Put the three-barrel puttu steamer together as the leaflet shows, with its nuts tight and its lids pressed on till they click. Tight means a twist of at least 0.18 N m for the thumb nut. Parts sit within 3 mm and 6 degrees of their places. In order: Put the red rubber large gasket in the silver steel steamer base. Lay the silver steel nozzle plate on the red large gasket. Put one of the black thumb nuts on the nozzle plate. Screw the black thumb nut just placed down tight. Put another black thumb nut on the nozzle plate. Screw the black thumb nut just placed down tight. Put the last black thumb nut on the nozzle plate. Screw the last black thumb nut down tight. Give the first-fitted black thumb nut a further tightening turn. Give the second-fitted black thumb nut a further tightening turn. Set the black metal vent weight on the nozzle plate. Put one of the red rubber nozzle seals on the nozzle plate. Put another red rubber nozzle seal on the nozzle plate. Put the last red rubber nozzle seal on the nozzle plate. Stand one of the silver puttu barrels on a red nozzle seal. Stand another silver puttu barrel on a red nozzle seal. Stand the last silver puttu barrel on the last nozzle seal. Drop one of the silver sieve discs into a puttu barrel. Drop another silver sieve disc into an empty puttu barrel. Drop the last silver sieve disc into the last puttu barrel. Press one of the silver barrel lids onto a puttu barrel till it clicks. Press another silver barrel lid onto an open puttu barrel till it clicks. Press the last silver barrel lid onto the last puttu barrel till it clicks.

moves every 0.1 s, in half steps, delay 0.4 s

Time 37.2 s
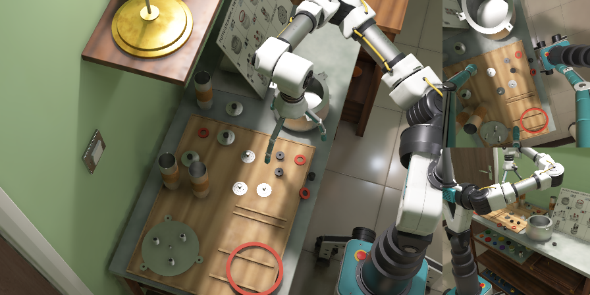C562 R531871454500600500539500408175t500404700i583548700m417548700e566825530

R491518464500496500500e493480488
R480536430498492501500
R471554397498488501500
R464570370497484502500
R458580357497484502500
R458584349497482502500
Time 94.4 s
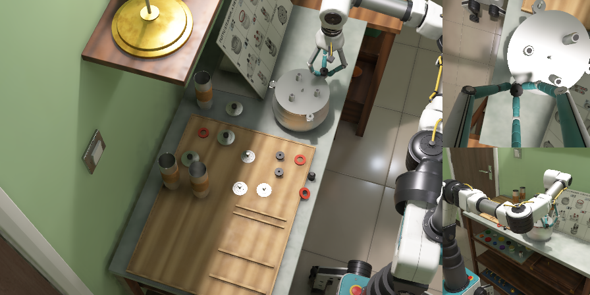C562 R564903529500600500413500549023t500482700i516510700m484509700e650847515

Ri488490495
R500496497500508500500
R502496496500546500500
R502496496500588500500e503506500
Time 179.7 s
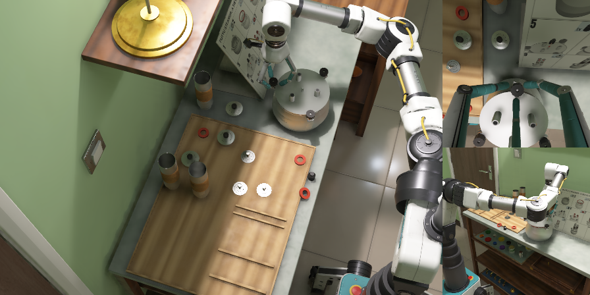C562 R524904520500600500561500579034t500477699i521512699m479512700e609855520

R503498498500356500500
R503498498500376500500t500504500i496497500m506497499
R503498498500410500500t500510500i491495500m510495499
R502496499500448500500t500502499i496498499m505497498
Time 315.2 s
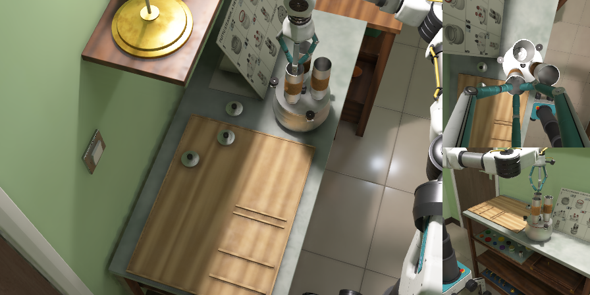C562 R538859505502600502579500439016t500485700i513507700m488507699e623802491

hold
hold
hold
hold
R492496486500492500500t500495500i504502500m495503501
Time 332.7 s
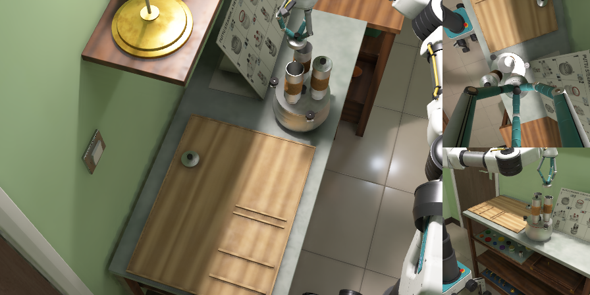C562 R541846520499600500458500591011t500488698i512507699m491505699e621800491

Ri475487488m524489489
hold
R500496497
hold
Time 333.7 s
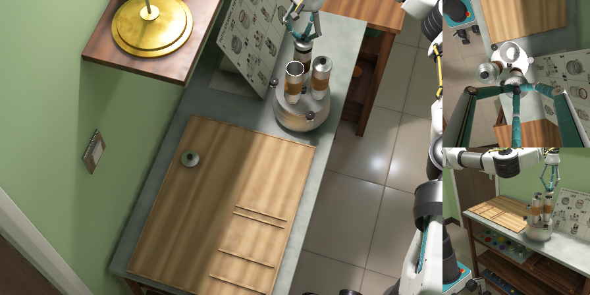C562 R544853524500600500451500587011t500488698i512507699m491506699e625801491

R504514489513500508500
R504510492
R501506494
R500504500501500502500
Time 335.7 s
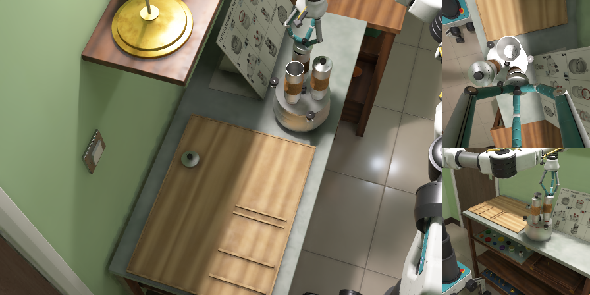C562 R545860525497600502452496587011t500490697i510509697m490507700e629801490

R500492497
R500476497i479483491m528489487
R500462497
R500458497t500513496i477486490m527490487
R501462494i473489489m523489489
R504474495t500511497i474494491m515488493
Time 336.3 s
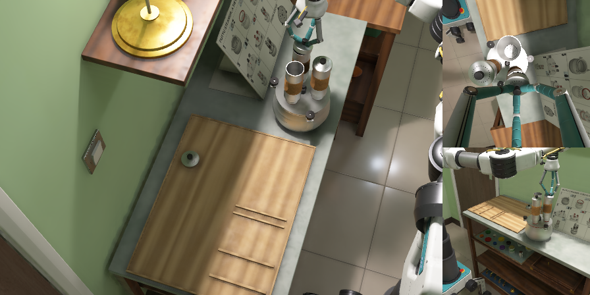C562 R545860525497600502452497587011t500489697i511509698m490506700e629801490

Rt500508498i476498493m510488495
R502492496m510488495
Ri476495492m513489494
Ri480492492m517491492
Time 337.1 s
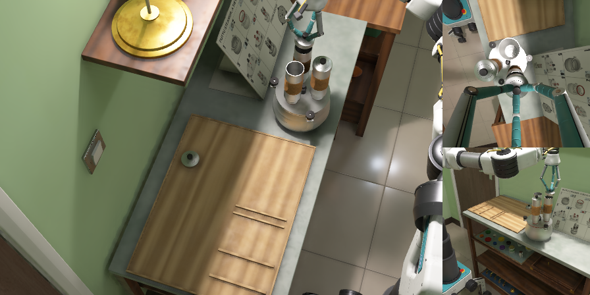C562 R545853526498600502451497587012t500488698i510509699m490505699e628801490

R499514478521500495500i483489492m521493491
R503518480520500500500t500510497i482489492
R506518485516500505500t500511496i482489492
R506516488513500508500i480489491m521492491
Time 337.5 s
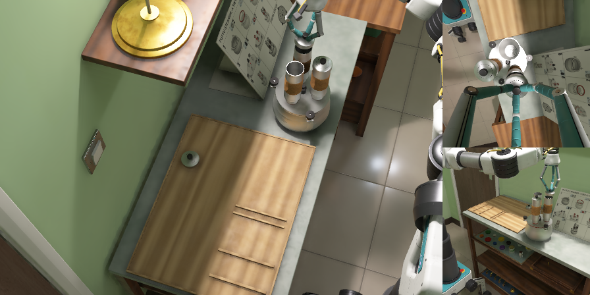C562 R545854525498600504452496587012t500488699i510508699m490505699e628801490

R504512492t500512496
Ri479488491m521491491
R500504500m522491491
R498502504498500501500t500513495i478488490m522491490
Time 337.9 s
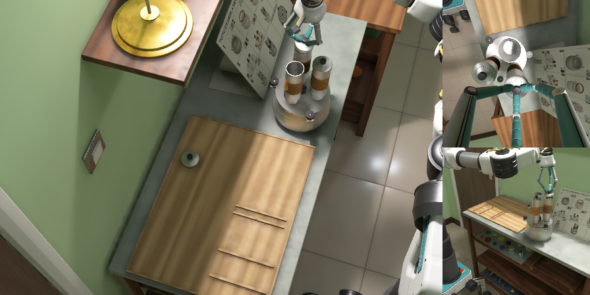C562 R545857523500599515451487586011t500487699i511507699m491506699e631800490

R496502505493500498500m522490490
R495502506488500494500i477487490m523490490
R495504506483500490500t500514495
R496506505483500490500i477486489m524489489
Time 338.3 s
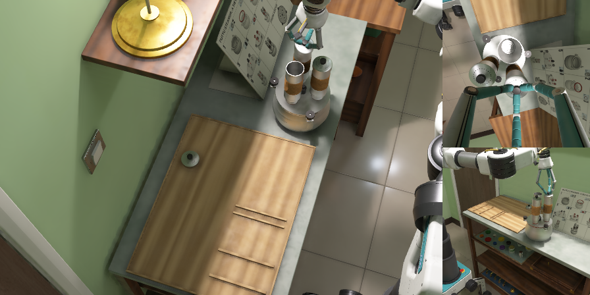C562 R545858523498598518452483586011t500488699i511507699m491506699e633800489

R500508500487500492500i476486489
R502510496t500515495m525489489
R504510495
R502508496
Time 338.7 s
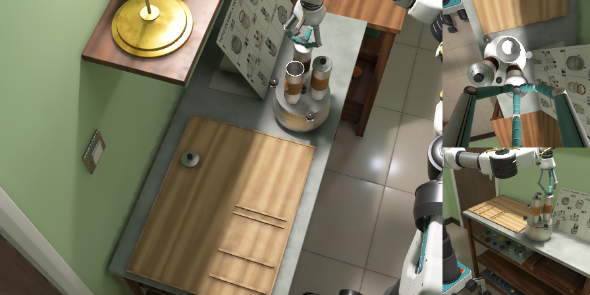C562 R545860524500599513451489587011t500488698i511507699m491506699e629801490

R502504496
hold
hold
R502500496t500511496i482489492m519491492
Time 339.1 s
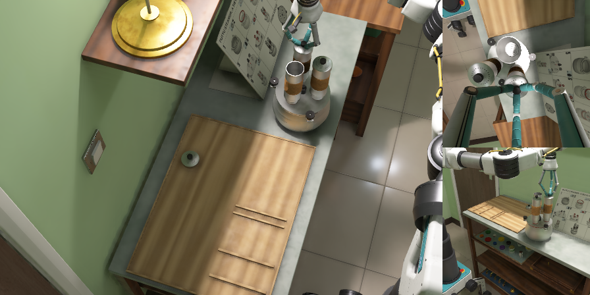C562 R545862524503600507451496587011t500488698i511507699m491506699e626802491

R502498496t500504499i494496498m506497498
R500496497t500499500i501500500m499500500
Rt500499500i501501500m499501500
Rt500498500i501501500m499501500
R502498496t500498500i501501500m499501500
Rt500494500i505502500m494503500
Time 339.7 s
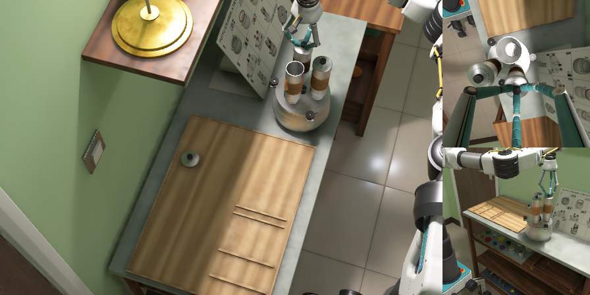C562 R545862524503600507451496587012t500487698i512508699m491506699e626802491

Rt500494500m493504500
Rt500496501m494503500
hold
R502488496t500499501m499500500
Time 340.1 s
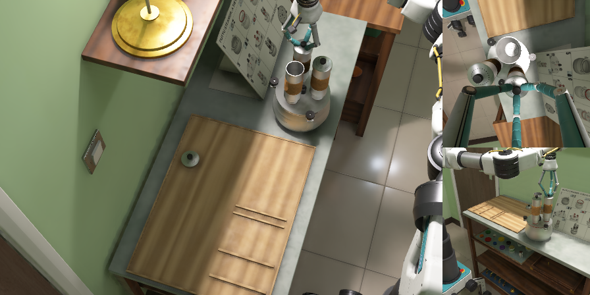C562 R545862524504600507451496587020t500483698i515509699m488508699e626802491

R502474496
R489458488
R465448473
R431462451498498501500t500499500i501500500m499500500
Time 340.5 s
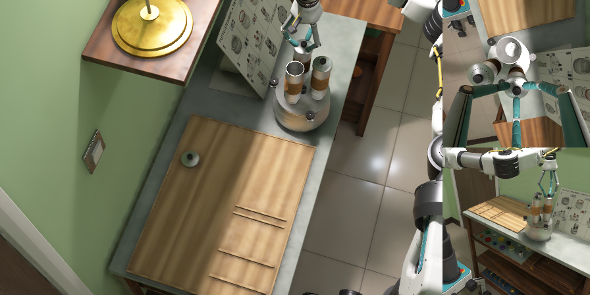C562 R545862524504600507451496587029t500479699i518511699m482511699e626802491

R398494429e415504506
R378532416498498501500e404512501
R369556410498498501500e398518496
R371570409497498502500e394524491
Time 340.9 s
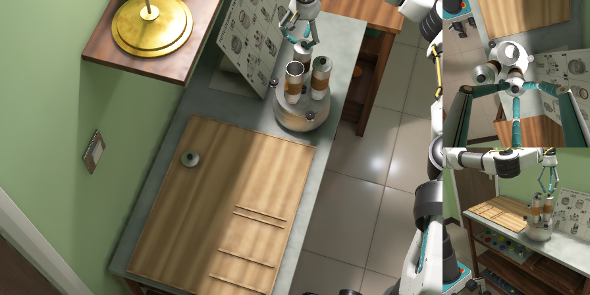C562 R542856522503600507451496587030t500479700i518511699m482511699e624802491

R372576411
R373578410497498502500
R375578411
R373578410498498504500
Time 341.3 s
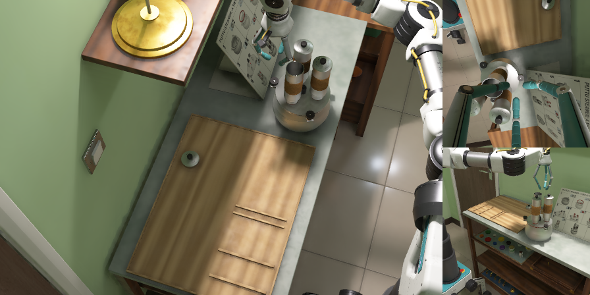C562 R522861509503600505450497587031t500478700i519511699m481511699e609803491

R375578411
R375580411498498504500
R375580411
R380588415497498502500
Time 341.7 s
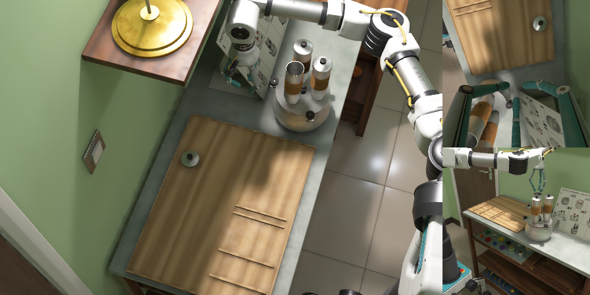C562 R500874495503600503449498586031t500478700i519511699m481511699e589808488

R385598418
R399608428498498504500
R416620440
R442614458
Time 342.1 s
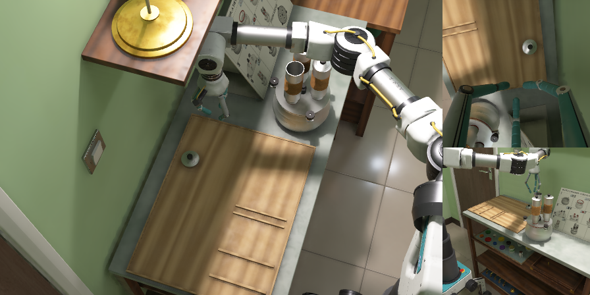C562 R478888481502600502449499586031t500478700i519511699m481511699e569814480

R467594475500498503500
R485566486
R497540492
R502520496
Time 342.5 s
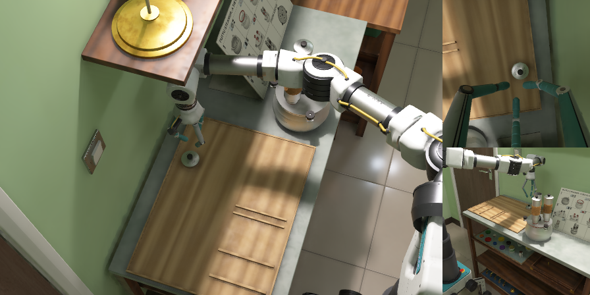C562 R461907470501600500448500585031t500478700i519511699m481511699e551822466

hold
R502500499
hold
hold
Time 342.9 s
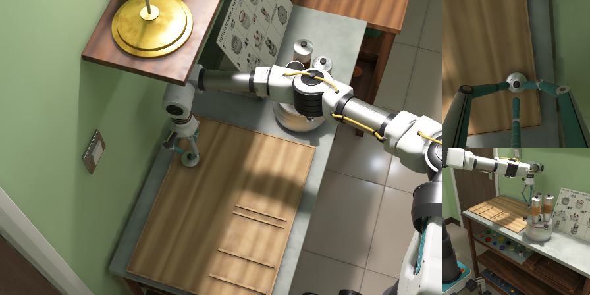C562 R458918467501600500447500585031t500478700i519511699m481511699e545828458

R502496496
R502498496
R503510498
R503524498
R503536498
R503538498
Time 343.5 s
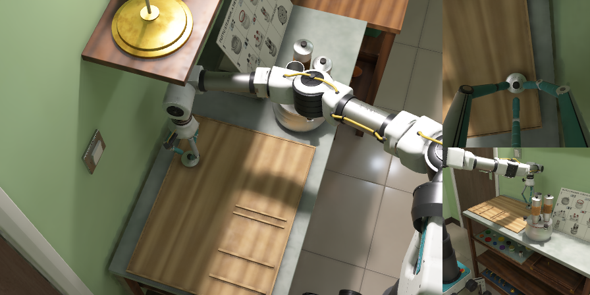C562 R458919468500600500447500585031t500478700i519511699m481511699e545828458

R503530498
R502518496
hold
hold
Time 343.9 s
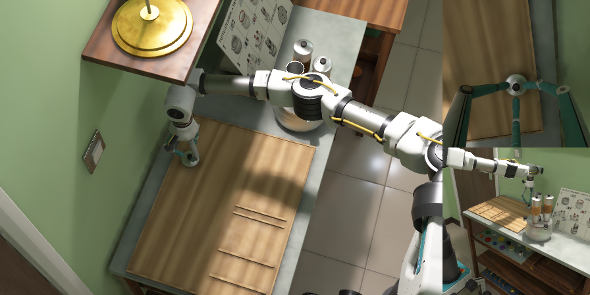C562 R458924468500600500447500585031t500478700i519511699m481511699e545830457

R503498498
Rt500506500i496498500m504498500
R503498498
R503498498t500506500m504498500
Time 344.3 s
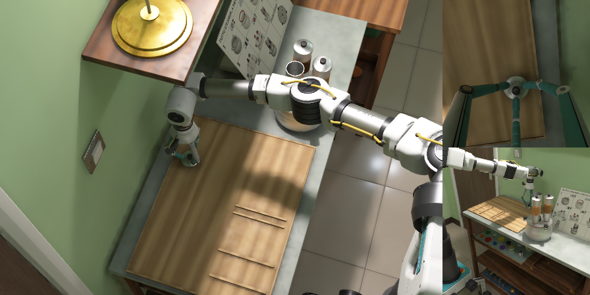C562 R458927468500600500447500585031t500478700i519511699m481511699e544832455

Rt500506500i496498500m504498500
Rt500505500m504498500
Rt500506500i496498500m504498500
Rt500501500i496498500m504497500
Rt500502499i499500500m501499499
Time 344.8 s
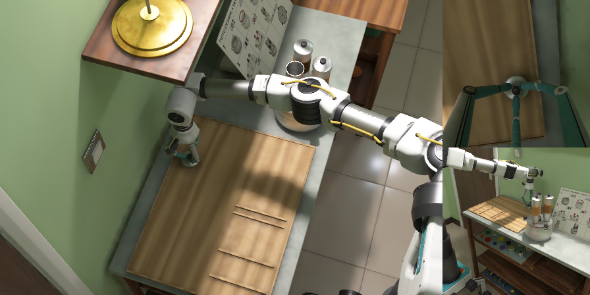C562 R458928468500600500447500585022t500484700i516509699m485509699e544832455

Rt500509497i491495497m510494496
Rt500516494i482490492m519489492
Rt500520492i476486489m525486489
hold
Rt500517493i477486489m524486489
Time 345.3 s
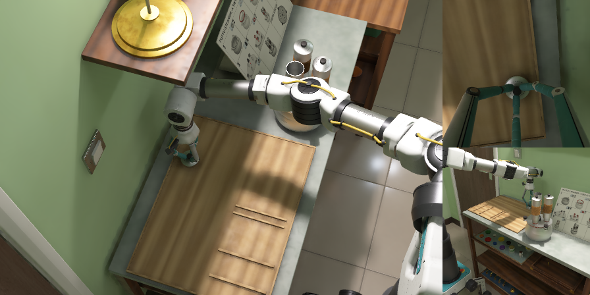C562 R458928468500600500447500585014t500488700i513507700m487507700e544832455

R503498498
hold
hold
R502498496t500511496i484491493m517490493
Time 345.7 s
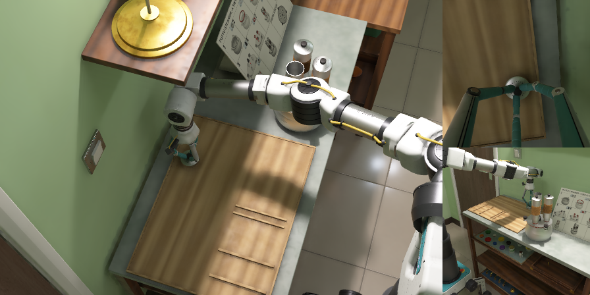C562 R458928468500600500447500585011t500492699i512507699m489507699e544832455

R502496496
R502482496i483491493
R504462499
R514424505
R527390510
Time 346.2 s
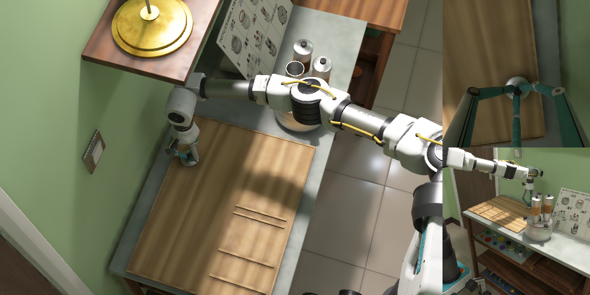C562 R458928468500600500447500585011t500491699i512507699m488507699e544832455

R553364521
R578356532t500512496i482490493m519490492
R599360543t500514495i480489491m521489491
R615368552t500516494i477487490m524487489
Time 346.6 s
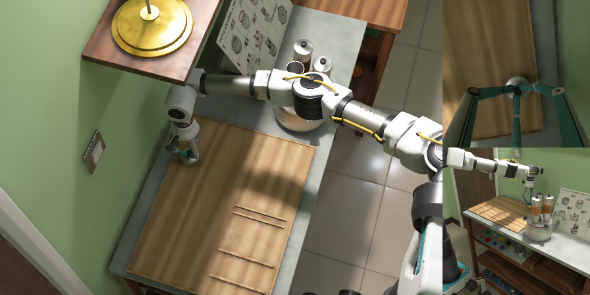C562 R459921468500600500447500585011t500491699i512507699m488507699e545830457

R623378556i476487489m525486489
R630384558
R631386560m525487489
R633388558499500498500
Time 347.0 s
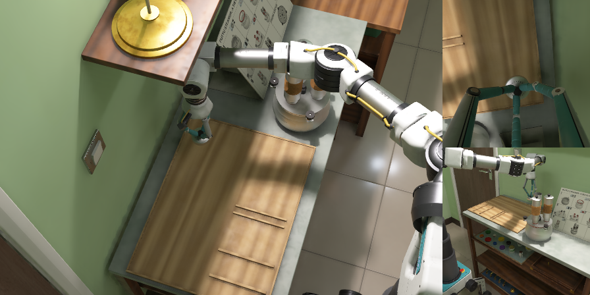C562 R471898474499600501447499585011t500491699i512507699m489507699e559821472

R631388560
R633390558
R632390561499498498500
R634394560
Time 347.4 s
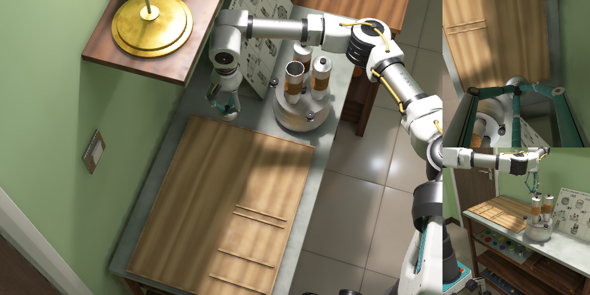C562 R492879484499600501447499585011t500491699i512507699m489507699e579813485

R634404560
R629422556
R605458547
R574492532t500510497i482492493m518491493
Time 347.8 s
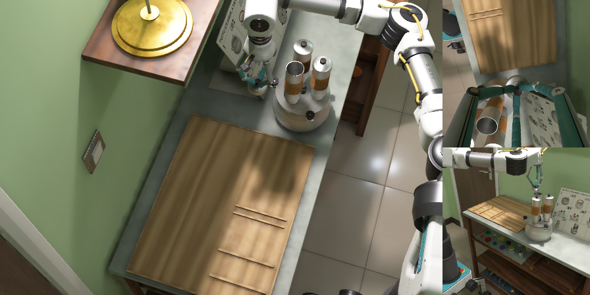C562 R514861494499600500447499585011t500491699i512507699m489507699e600806490

R540514517
R518518504
Rt500511496m518492492
hold
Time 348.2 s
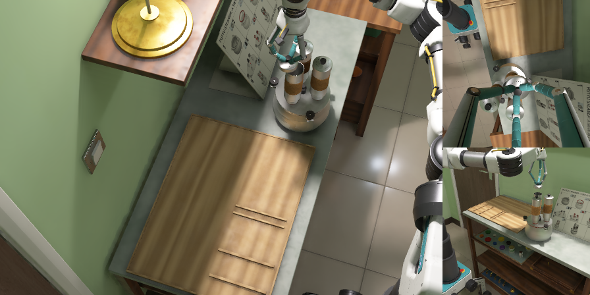C562 R534850504499600500446499584011t500491699i512507699m489507699e618801491

hold
R502498499
hold
hold
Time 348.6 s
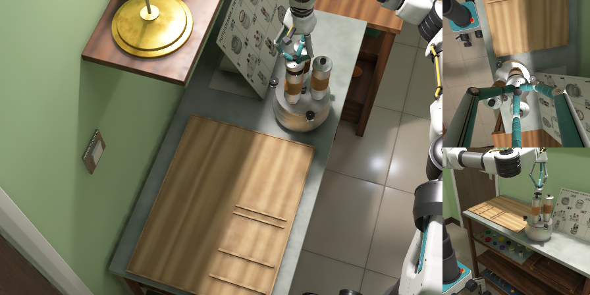C562 R537853505500600500446500584011t500491699i512507699m489507699e623801491

R506502491505500504500
R509508486509500506500
R513514483514500509500
R511516484514500509500
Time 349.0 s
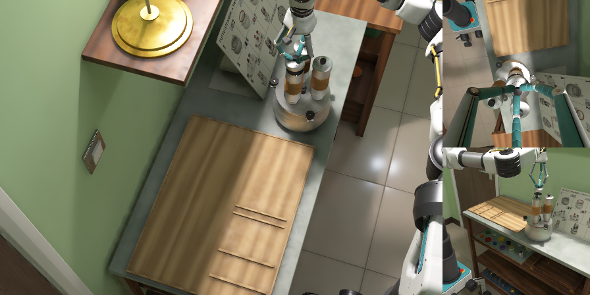C562 R538853506500600500446500584011t500491699i512507699m489507699e623801491

R509516488513500510500
R507516490512500509500
R504512492
R504508495t500510497i481493493m519492493
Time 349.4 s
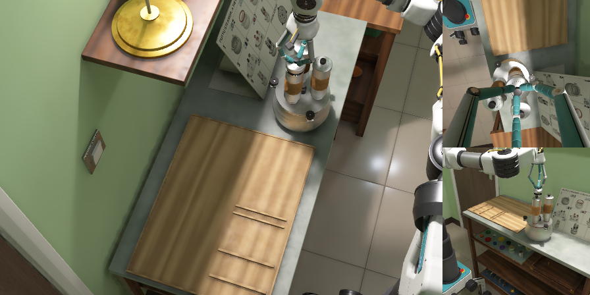C562 R538855504496600505447494584011t500491699i512507699m489507699e627801491

R499504498
R497502502
R495502506495500496500
R495502506488500491500
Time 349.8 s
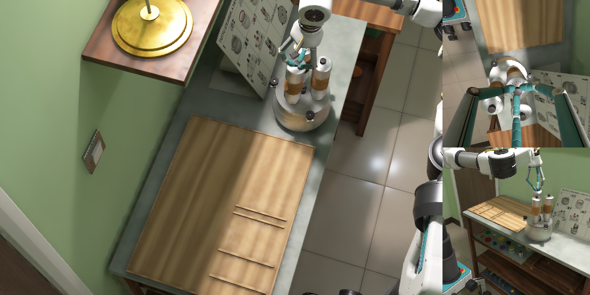C562 R539858504492599512447486584011t500491699i512507699m489507699e632800490

R495504506484500489500
R495506504483500487500
R500508500
R502508496
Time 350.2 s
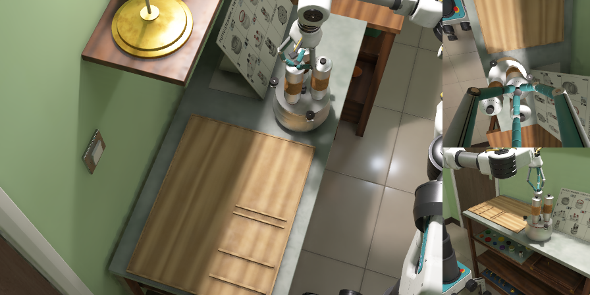C562 R538859504493599510447488584011t500491699i511508699m488507699e632800490

R502508496
R502508496500500500500
hold
Rt500511496i479490491m522491491
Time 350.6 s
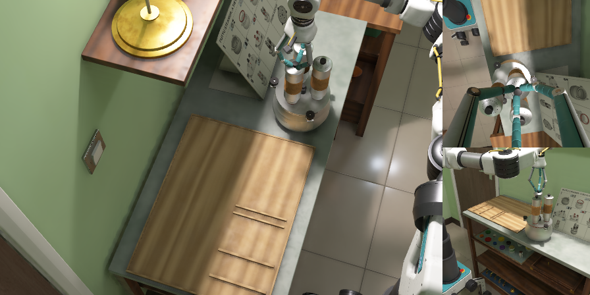C562 R538861505499600502446498584011t500491699i511508699m488507699e626802491

Rt500513495i476489489m525490490
Rt500515494i474488488m527489488
hold
Rm526489489
Rt500507497i487494495m513494495
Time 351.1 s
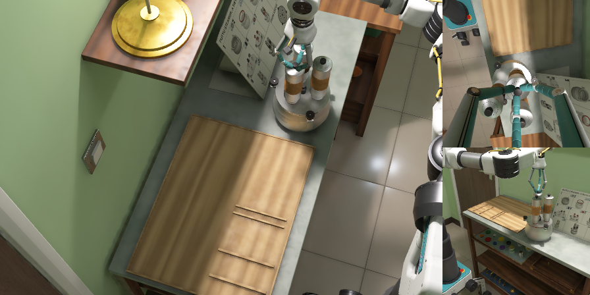C562 R538862505499600501446498584011t500492699i511508699m489508699e626802491

R500498497t500499500i500500501m500500501
Ri501500500m499500500
R500496497t500499500i501501500m499501500
Rt500498500i501501499m499501499
Rt500497500i502501500m498501500
Rt500490500i506504500m494504500
Ri506503500m495503500
Ri503501500m497501500
R502494496t500498501
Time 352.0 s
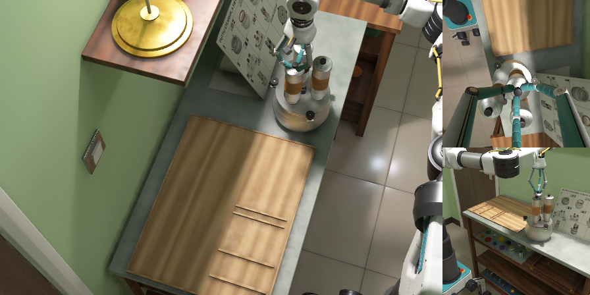C562 R538862505499600501446499584016t500489699i514509699m486509699e626802491

R502482496
R504464495t500495501i503502501m497502501
R508436487t500490500i508505500m492505500
R517414475t500485500i513507500m487507500
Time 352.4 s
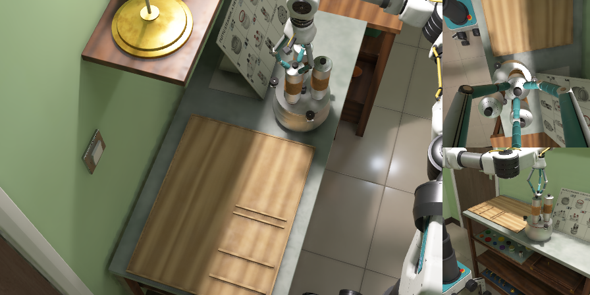C562 R538862505499600501446498584030t500480699i519511699m481511699e626802491

R537412443t500484500i515508500m485508500
R559426409t500483500i515508500m485509500
R578454383t500485500i513508500m487508500
R584476371
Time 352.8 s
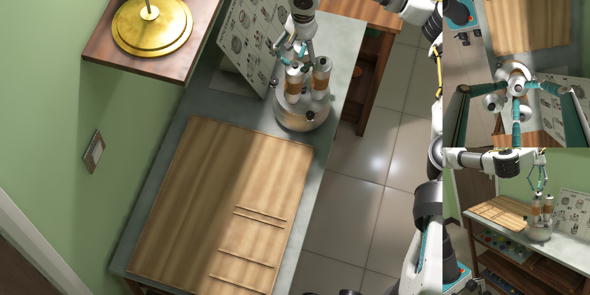C562 R539855504499600501446498584043t500471700i524514699m476514700e625801491

R583492374m496502500
R576498381e570494483
R561500405e554498485
R543500431
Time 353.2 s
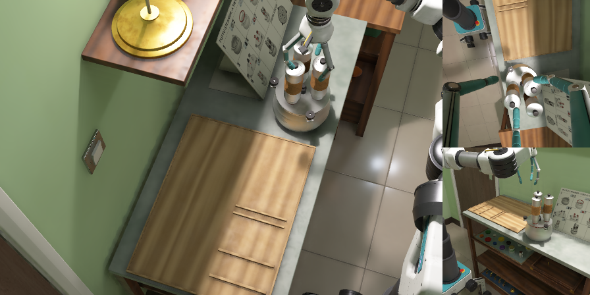C562 R548844490499600502446497584085t500450700i542524699m458525700e631799490

R526498458
R515498476
R508498487
hold
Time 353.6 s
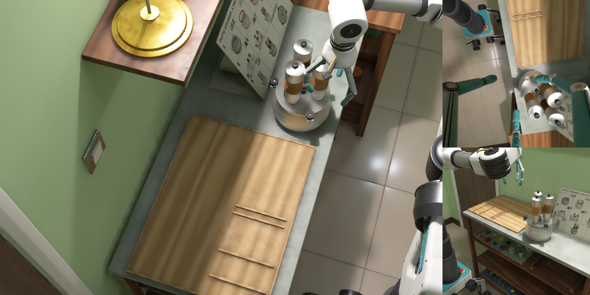C562 R559844472499600503446497584089t500448700i544526699m456526700e642798487

hold
hold
hold
hold
